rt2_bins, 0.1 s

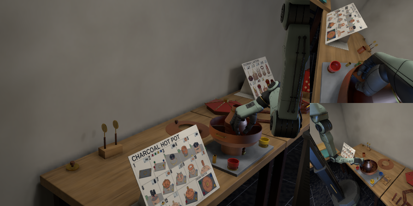R 366 -138 177, 20 -6 -98, 58 81 7, 19, tips 19 37 148, 30 75 150, 9 74 149, -13 50 73. Base. Camera -566 1192 872, 73 -60 -34, -63 -78 2

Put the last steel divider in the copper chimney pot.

0 128 125 145 128 128 122 211 128 128 128 128 128 128 128 128 128 128 128 129 128 128 128
